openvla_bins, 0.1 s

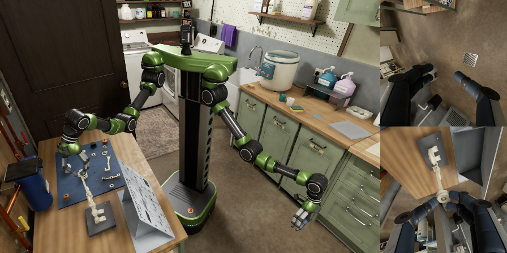R -486 201 956, 23 94 25, 95 -27 14, 16, tips 0 -18 145, 12 17 146, -12 12 145. L 518 479 1044, -47 88 7, 72 34 61, 40, tips 0 29 146, 12 -28 147, -12 -28 147. Base. Camera 1069, 2 -83 -55

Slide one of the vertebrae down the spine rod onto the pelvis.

128 131 130 128 128 128 1 128 128 128 128 128 128 128 128 128 128 128 128 128 128 128 81 128 128 128 128 128 128 128 128 128 128 128 128
